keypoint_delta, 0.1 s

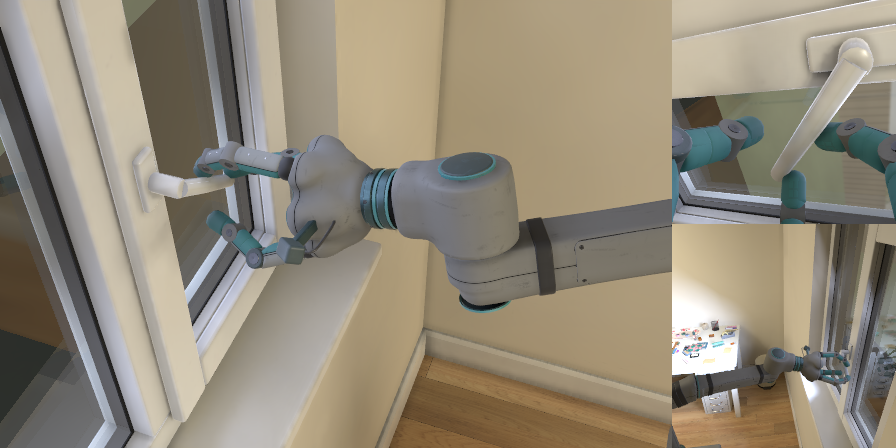R -138 643 709, -89 27 37, 5 -74 68, 48, tips 0 -28 179, 23 24 180, -29 27 181. Camera 2008, -2 70 72, 100 2 0

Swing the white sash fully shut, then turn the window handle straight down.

R485522483502494499503530489i504480499m508467491
